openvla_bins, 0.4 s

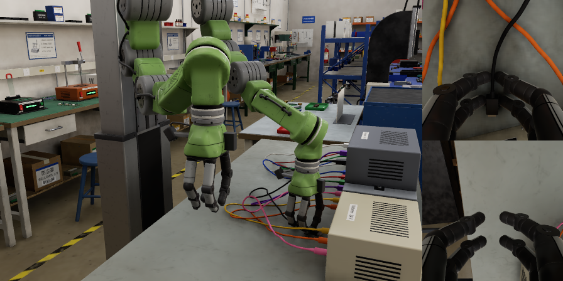R -4 112 743, 1 97 25, 41 -23 88, 18, tips 19 -17 146, 18 17 147, -18 17 147, -18 -17 147. L 240 218 1020, 1 97 25, 70 -19 69, 3, tips 19 9 147, 18 -10 147, -18 -16 147, -18 17 147. Base. Camera 487, -2 -97 -25

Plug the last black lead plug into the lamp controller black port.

128 128 128 128 128 128 37 128 128 128 128 128 128 128 128 128 128 128 128 128 128 128 128 128 128 0 128 125 128 128 130 128 128 128 128 128 128 128 128 128 128
